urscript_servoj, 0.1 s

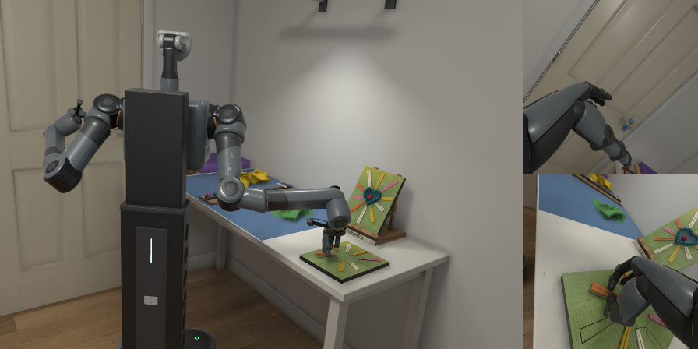R joints -46 5 78 98 81 -87 -76, -78 -598 25, 0 0 -100, 99 -13 0, 0, tips 17 35 108, 25 58 109, 6 45 63, -14 43 57. L joints -51 15 46 141 -95 22 -133, 365 422 381, 91 -40 -12, -41 -90 -11, 96, tips 17 13 122, 29 -106 123, 6 -107 125, -18 -107 121. Torso joints 681. Camera -1472 -352 683, 96 0 -27, 3 -100 8
servoj([-0.7987, 0.0891, 1.3554, 1.7073, 1.4085, -1.5138, -1.3279]) # right
rq_move(255) # right
set_thumb([0.017, 0.035, 0.108]) # right
set_index([0.025, 0.058, 0.109]) # right
set_middle([0.006, 0.045, 0.063]) # right
set_ring([-0.014, 0.043, 0.057]) # right
servoj([-0.8864, 0.2703, 0.8112, 2.4594, -1.6533, 0.3825, -2.3261]) # left
rq_move(0) # left
set_thumb([0.017, 0.013, 0.122]) # left
set_index([0.029, -0.106, 0.123]) # left
set_middle([0.006, -0.107, 0.125]) # left
set_ring([-0.018, -0.107, 0.121]) # left
set_torso([0.681])

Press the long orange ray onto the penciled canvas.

servoj([-0.7899, 0.0935, 1.3459, 1.6841, 1.4012, -1.5028, -1.3467]) # right
rq_move(254) # right
set_thumb([0.018, 0.041, 0.105]) # right
set_index([0.025, 0.052, 0.107]) # right
servoj([-0.8862, 0.2702, 0.8111, 2.4584, -1.6514, 0.3825, -2.3280]) # left
